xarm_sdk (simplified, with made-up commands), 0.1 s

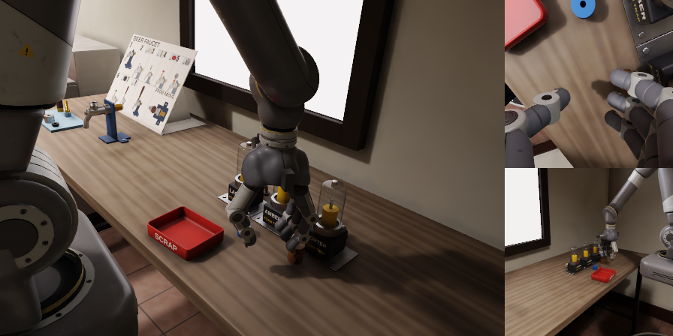R 441 19 77, 0 0 -100, 93 -36 0, 46, tips 0 -36 176, 30 33 178, 0 34 178, -30 34 179. Camera 44 -416 485, 57 70 -43, 80 -60 6
arm.set_servo_cartesian([441.2, 18.5, 77.1, -179.9, -0.1, 68.9])
arm.set_gripper_position(257)
arm.move_thumb(0.0, -35.7, 175.9)
arm.move_index(30.3, 33.5, 177.8)
arm.move_middle(0.0, 33.6, 177.8)
arm.move_ring(-30.3, 33.6, 178.5)

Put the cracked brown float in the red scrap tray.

arm.set_servo_cartesian([442.2, 18.5, 79.0, -179.9, -0.1, 93.4])
arm.move_thumb(0.0, -35.3, 176.4)
arm.move_index(30.3, 33.6, 177.7)
arm.move_middle(0.0, 33.7, 177.7)
arm.move_ring(-30.3, 33.5, 178.6)
